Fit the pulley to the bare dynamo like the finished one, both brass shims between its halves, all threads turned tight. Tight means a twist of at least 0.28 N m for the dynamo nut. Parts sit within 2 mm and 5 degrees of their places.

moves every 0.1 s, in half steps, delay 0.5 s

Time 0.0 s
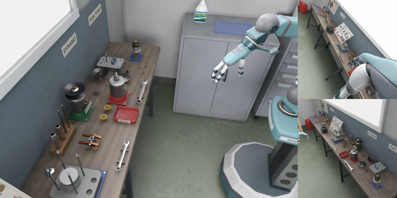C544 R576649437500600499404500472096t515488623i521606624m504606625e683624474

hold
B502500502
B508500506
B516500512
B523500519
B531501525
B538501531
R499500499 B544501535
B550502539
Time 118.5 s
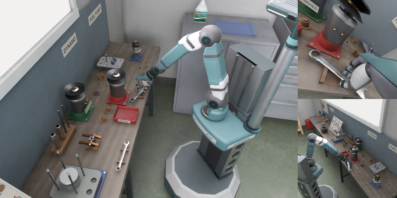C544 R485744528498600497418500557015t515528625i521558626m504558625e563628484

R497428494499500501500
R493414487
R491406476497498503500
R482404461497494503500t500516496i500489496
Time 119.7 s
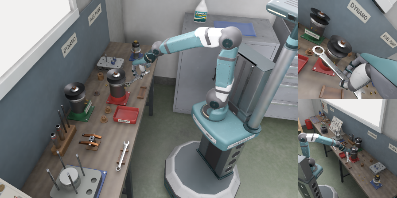C544 R478706515496600493414500552015t515528625i521557626m504558626e582624471

R416486436497488503500
R422496448497490503500
R433506462499492501500
R451514475499496501500
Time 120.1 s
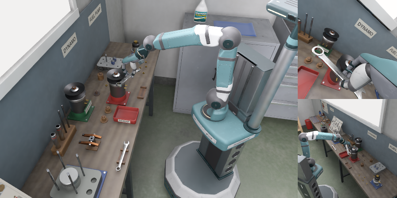C544 R464695500496600491408500540015t515528625i521557626m504558626e575624472

R469518485
R486512491
hold
hold
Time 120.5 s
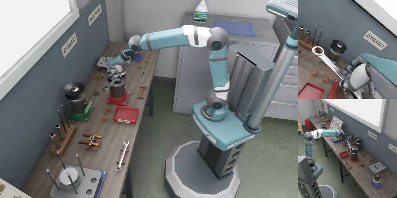C544 R447692488497599489405500532015t515528625i521557626m504558626e562627473

hold
R500494503499500496500
R498492507499500493500
R498498507500500494500
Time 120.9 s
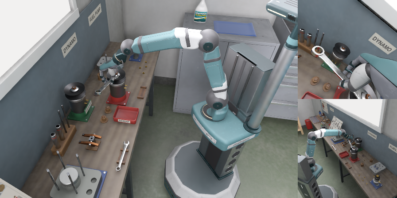C544 R441695485496599488405500531015t515528625i521557626m504558626e558628473

R500504506
R501506504
R501504504
R500500506
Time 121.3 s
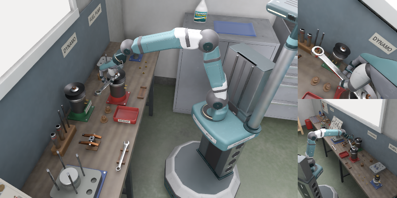C544 R441695486498599488405502531015t515528625i521557626m504558626e557628474

R500500506500500500500
R500500508
R501500510501500499500
R501500510t502516496
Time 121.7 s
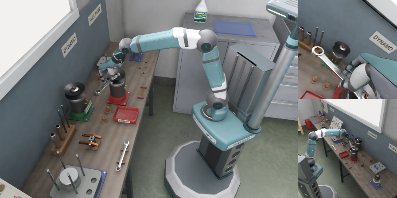C544 R441696487500599488405504531015t515528625i521557626m504558626e556628474

R501500510501500501500
R501498513
R501498513500502500500
R501500510
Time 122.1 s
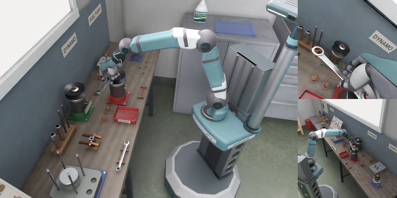C544 R441696488500599489405504531015t515528625i521557626m504558626e556629474

R501500507500502500500
hold
hold
hold
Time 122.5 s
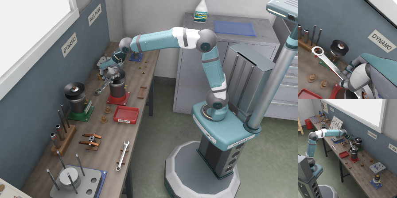C544 R441696491500599489405503531015t515528625i521557626m504558626e556629475

R493496504496506501500
R489494508492514500500
R487494510490516501500
R487494510491516503500
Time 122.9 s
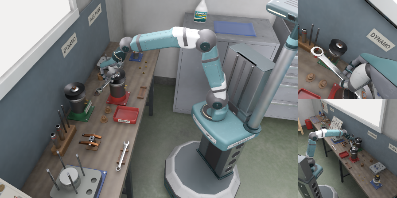C544 R442696492500599489405503532015t515528625i521557626m504558626e556629475

R487494510491516503500
R488494511491516503500
R488494511491516503500
R488494511491514505500
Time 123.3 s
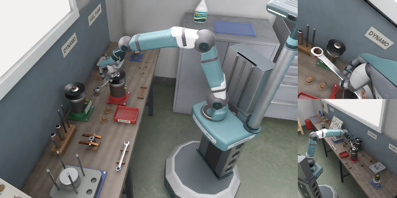C544 R439695493498599484408505540015t515527625i521557625m504558625e554629476

R488494511491514505500
R490494513490516504500t502517495m500497498
R490494513490516504500
R490496513493514504500
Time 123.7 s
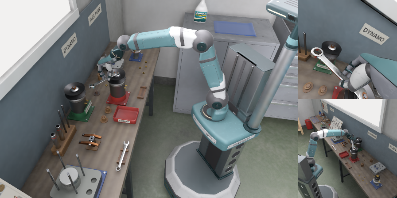C544 R437694495494597478414506550015t515527625i521557625m504557625e553630477

R490496513493512504500
R490494513494510503500
R491494514494508503500
R493494513497508503500
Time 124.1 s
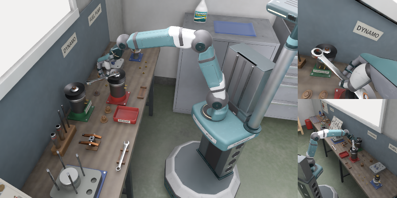C544 R434694497488595472420507559015t515527625i521557625m504557625e552631477

R494494508
hold
R499498501500500500500
Rt499517495m500499500
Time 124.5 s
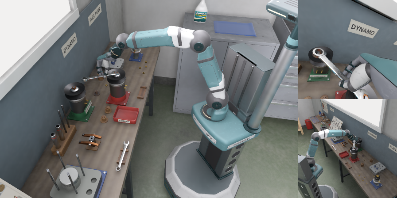C544 R432693499483594469425508565015t516527625i521557625m504557624e550631478

hold
R497498503499504501500
R496498507496506504500
R493500510496508504500
R493500510496508504500
R494498511496506504500
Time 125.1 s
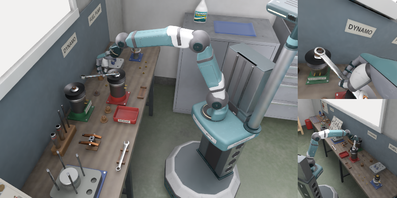C544 R432693500482593468426508567015t517526625i521557625m504556624e550631478

R496498510499506504500
R497500506499504504500t498518495
hold
R499498501500500500500
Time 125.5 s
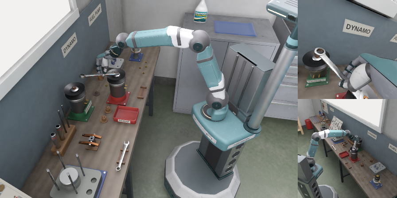C544 R431693502478592467429509570015t517526625i521557625m504556625e550632479

hold
Rt496518495
hold
R499498504499504501500
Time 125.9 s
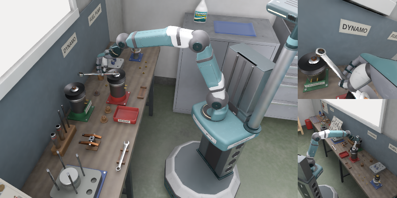C544 R430693503475591466432508573015t517526625i521557625m504556624e550631479

R497498508496508504500m500500501
R497500508496508507500
R497500508496508507500
R497498508496508504500m500497498
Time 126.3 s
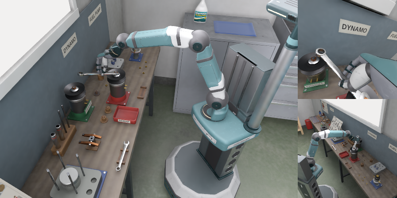C544 R430693503475591466432508573015t517526625i521557625m504556624e550632479

R497498508496508504500
hold
R500498503
hold
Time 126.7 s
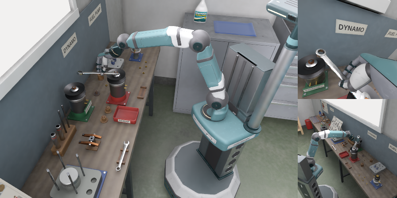C544 R429693505469588465437509577015t516526625i521557625m504556625e550631479

Rt495518495m500499500
hold
hold
R501498496501498501500
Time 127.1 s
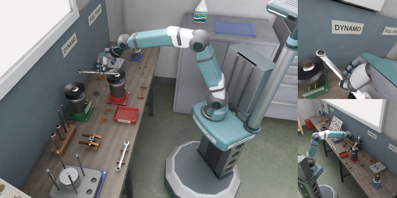C544 R429693506466587464439509579015t516526625i521557625m504555625e551631479

R504498490
R502498490500498500500
R497496491
R492496489500496500500
R488494487
R486492486500496500500
R485490484500496500500
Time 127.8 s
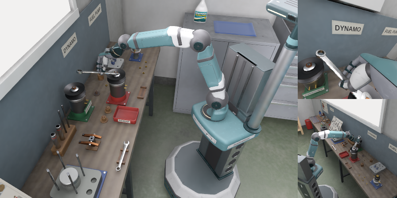C544 R429692505466587464439509579015t515526625i521557625m504555625e551631479

R481486483503494500500
R479480481504492499500
R488472481504490496500
R500468480506490494500
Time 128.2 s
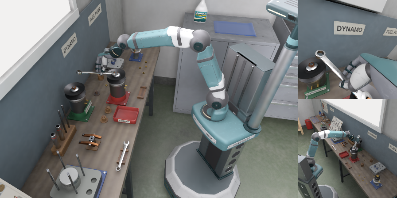C544 R428691503466587463438509578015t514526625i521557625m504556625e550632479

R523470481507488493500t505516496m501493496
R546476481509486492500
R570488483512482489500t506516496
R587502486513482488500
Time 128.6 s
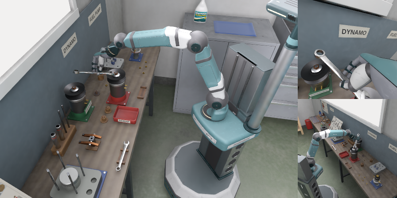C544 R424688500469588463434509575015t510527624i521556625m504559626e547633479

R595510489513480488500
R599512491513480488500t505517496m500494498
R599520499514482489500
R596528510514482489500
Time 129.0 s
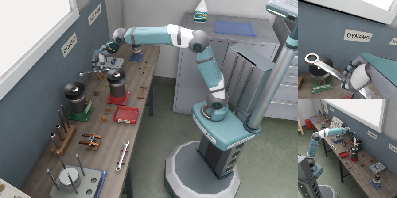C544 R431683496478591466428508569015t510527624i521556625m504558625e554630477

R589538523513486488500
R580546534512490489500t505517496i499490496
R571554545510494490500
R565558554509498492500
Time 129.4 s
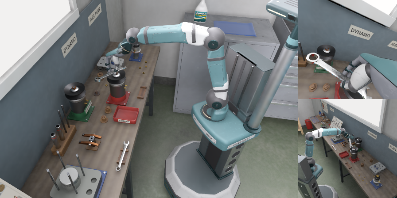C544 R452685494490596473419508558015t511527625i521556625m504558625e571625473

R560560556510498493500
R554564559511498492500
R541568563511496492500
R528572567511494492500
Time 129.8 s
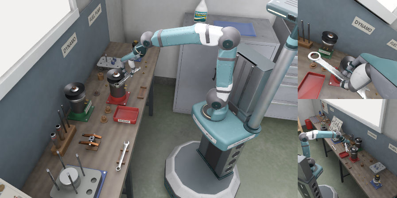C544 R471695500499598482415509551015t513527625i521557625m504558626e582624471

R516574565511492492500
R506572561511492495500
R498566547510494496500
R495560530506494497500
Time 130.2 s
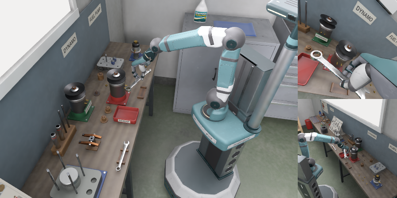C544 R484709512505599490414510551015t514527625i521557625m504557625e582624471

R494546517t504517496m500495498
R496534507
R497516503
R500504500
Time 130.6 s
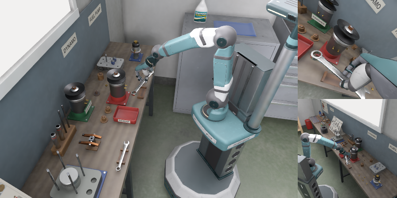C544 R487725525511599498412510546015t514527625i521557625m504557625e572625477

hold
R500498500
hold
hold
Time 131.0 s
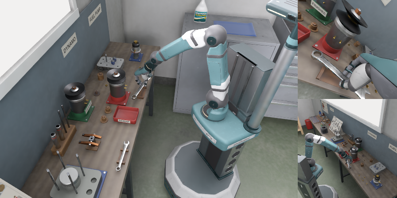C544 R485735528512599500411510545015t515527625i521557625m504557625e567626481

R501508496501500504500
R503518494504500507500
R504522496505500509500
R503522497504502510500
R501518499503502506500
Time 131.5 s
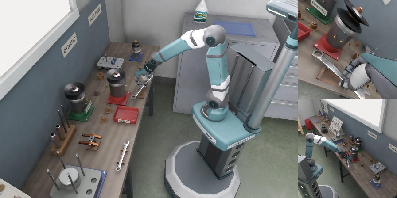C544 R485735528512599500411510545015t515527625i521557625m504557625e567626481

R500514500501498501500
R499512499504492499500
R499510499507486496500
R497508497510482496500
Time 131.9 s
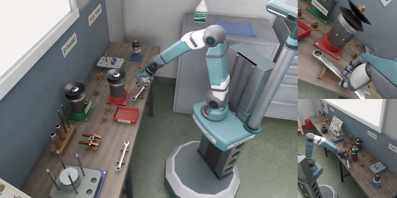C544 R486739527506600503411504545015t515527625i521557625m504557625e566626481

R496508499513480496500
R497506497514478495500
R497504497514478495500
R497502497514480497500
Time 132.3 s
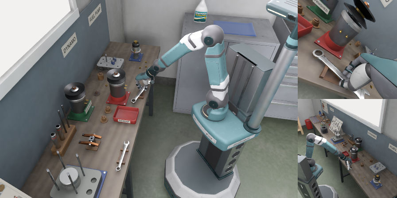C544 R486742527505600507409502542015t515527625i521557625m504557625e564627482

R499502496514482497500
R500502497511484497500t501517495i499488495m500497498
R500502497509488497500t500513497i499491497m500498499
R500502497504492499500t500504499i500497499m500499500
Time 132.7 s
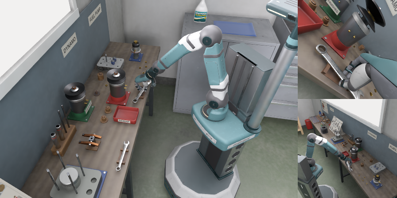C544 R485744527507598517404502528015t516527625i521557625m504557625e563627482

R500502500t500499500i500501500m500501500
R500502500500500500500t500497500i500503500m500504500
Rt500495500i500505500m500506500
Rt499488499i500515499m500514500
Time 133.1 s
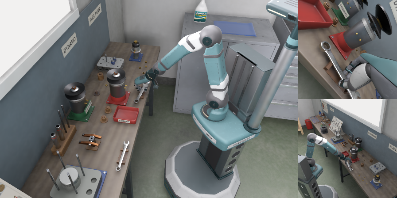C544 R485744527506596527401502516014t516527625i521558625m504556625e563627482

Rt499492499i500514500m500514500
Rt499498499m500511500
Ri500503500
hold
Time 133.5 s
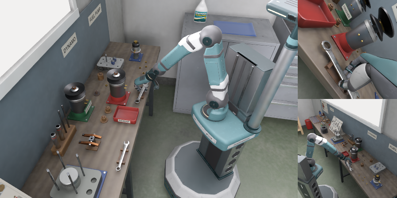C544 R485744527506596529401502513020t516525625i521560626m504559625e563627482

hold
Rt500501500
hold
hold
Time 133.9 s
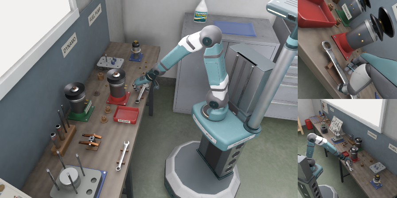C544 R485744527506596529401502513042t515517624i521574625m504574625e563627482

R500484500
R500466500499502501500t500494500i500507500m500506500
R501452501497508506500t500482500i500519500m500518500
R501444501494514511500t500473500i500529500m500527501
R501446501491520517500t500477499i500524499m500524500
R504450501490522521500t500485498m500515499
R504452501490524524500
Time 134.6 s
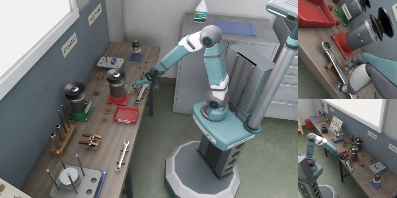C544 R485740527506596528401502514043t515518624i521576625m504576625e565626481

R504452501491522525500
R504456501492520527500
R503458500494518525500
R503464500495514521500
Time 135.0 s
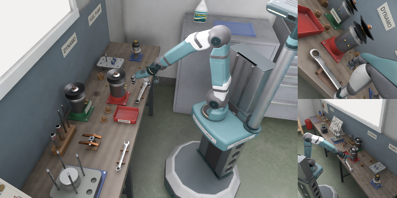C544 R485730527499597523404493526096t515492624i521604625m504603626e574624476

R501468501498510518500
R501476501498508516500
R503484500498506510500
hold
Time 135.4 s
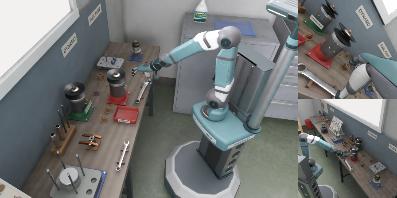C544 R485720527483597518412477542096t515488623i521606624m504606625e583624471

R500498500
R499500501500500500500
R500500500
hold
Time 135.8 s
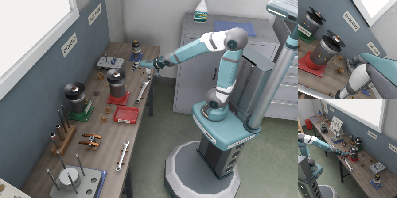C544 R485714527472594518419467549096t515488623i521606624m504606625e587624468

hold
hold
hold
hold
